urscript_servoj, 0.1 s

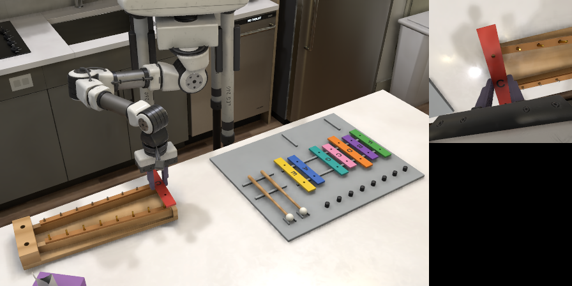R joints 79 96 -80 118 -80 96 23, 637 -136 101, -1 0 -100, 31 -95 0, 29. Torso joints 638. Base. Camera 1746 -129 1041, -80 11 -59, 14 99 0
servoj([1.3725, 1.6786, -1.3996, 2.0667, -1.3910, 1.6737, 0.3937])
rq_move(187)
set_torso([0.638])
set_base([0.000, 0.000, 0.0000])

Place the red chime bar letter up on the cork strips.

servoj([1.3779, 1.6660, -1.4234, 2.0673, -1.4166, 1.6592, 0.3854])
rq_move(211)
